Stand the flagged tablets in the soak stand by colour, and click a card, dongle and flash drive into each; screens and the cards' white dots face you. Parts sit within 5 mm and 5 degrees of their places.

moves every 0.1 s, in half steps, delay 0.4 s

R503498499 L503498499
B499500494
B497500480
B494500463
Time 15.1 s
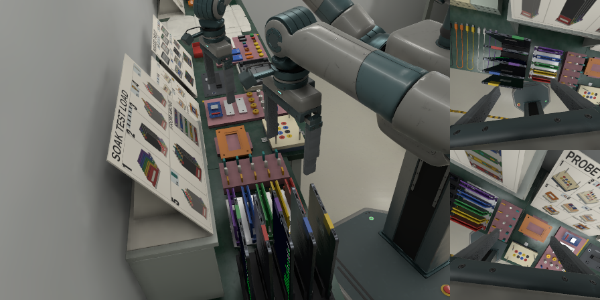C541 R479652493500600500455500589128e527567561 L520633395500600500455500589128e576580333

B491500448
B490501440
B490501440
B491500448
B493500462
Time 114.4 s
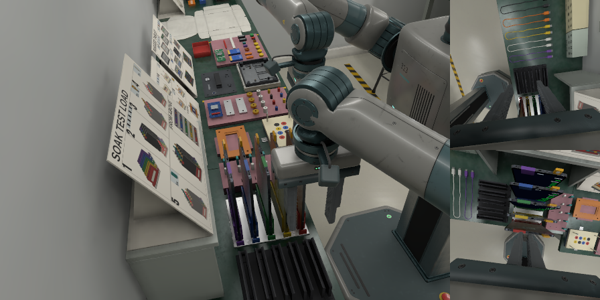C541 R529648422492600500485499599011e519576509 L524639353500600500401500485060e591596307

hold
hold
hold
R502502501
R502508501
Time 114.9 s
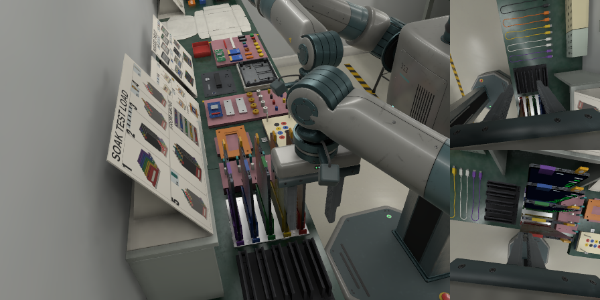C541 R531652413492600499485500599011e519578497 L524639353500600500401500485060e591596307

R503518502
R502528504
R502534504
R501536503
R502530501
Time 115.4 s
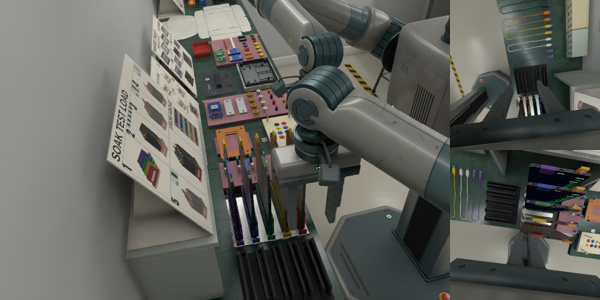C541 R531653412491600499485500599011e519579497 L524639353500600500401500485060e591596307

hold
hold
hold
R501506503
R501502503500500500515
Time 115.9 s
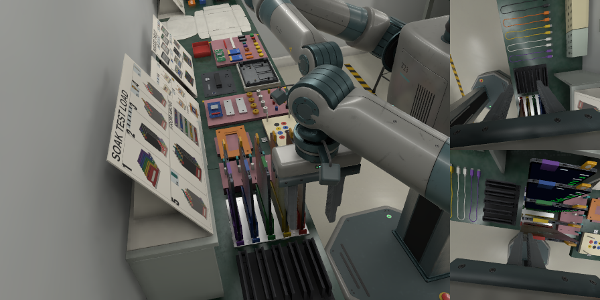C541 R531658413491600498485500599011e518581496 L524639353500600500401500485060e591596307

R501500503
hold
hold
R505490503
R503470502
R500446504
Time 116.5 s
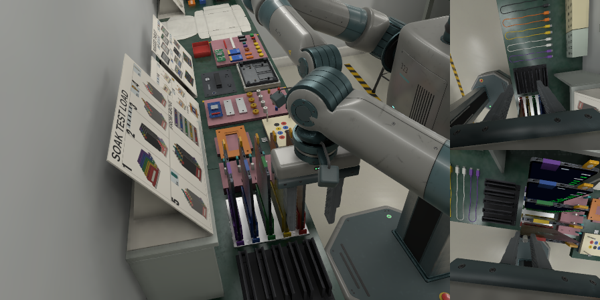C541 R530659412491600499485500599026e518582496 L524639353500600500401500485060e591596307

R496424514e515466517
R491418532e515464536
R480434573e504476573
R467462612e491494612
R455492647e483514643
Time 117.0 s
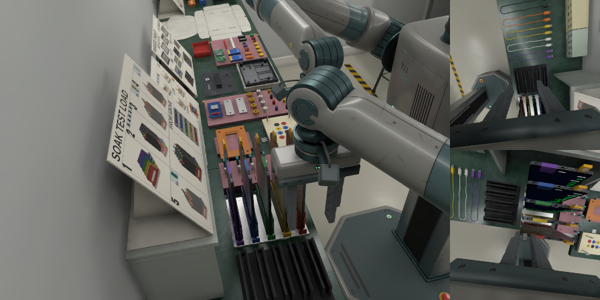C541 R531654413491600499485500599026e519580496 L524639353500600500401500485060e591596307

R450514662e482528659
R451536668501500498500e487544662
R455554661e491556657
R460584645e492570637
R466612625
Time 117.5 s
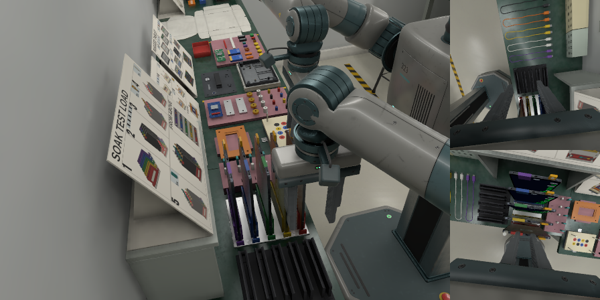C541 R525644430491600498485501599026e519575513 L524639353500600500401500485060e591596307

R471638602
R474652586
R480660570
R482664559e485604547
R486666545e485600528
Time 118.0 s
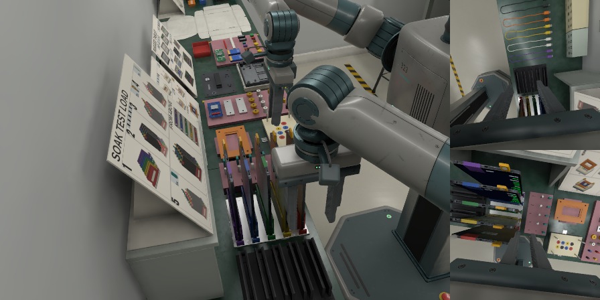C541 R516659459492600498485501599026e517586543 L524639353500600500401500485060e591596307

R487662532e484600518
R492636521e486584508
R494602510e488564500
R497560505
R499530502
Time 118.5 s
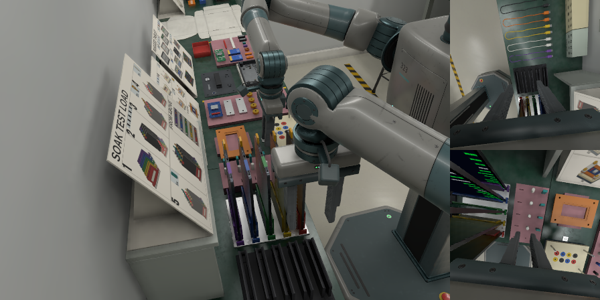C541 R511692472492600499485500599026e514607556 L524639353500600500401500485060e591596307

hold
R502502501
hold
hold
R502516501
